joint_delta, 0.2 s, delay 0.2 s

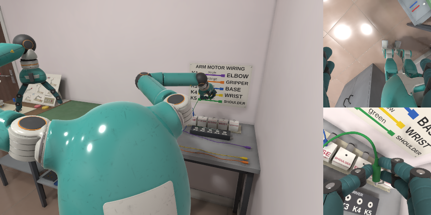R joints 112 16 105 118 -52 -62 -21, 397 -662 1067, 43 -65 -63, -34 -76 55, 6, tips 0 -13 145, 12 9 146, -12 10 146. L joints 115 83 -61 112 -58 109 -26, 366 244 1180, 0 0 -100, 0 -100 0, 126, tips 0 75 145, 12 -74 147, -12 -74 147. Torso joints 460. Base. Camera -541 104 1453, 85 -39 -36, -42 -91 -1

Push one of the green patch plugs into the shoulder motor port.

R444447563499729577542494t500517492i500488495m500488495 L497499499500499498499500 T501 B500500500
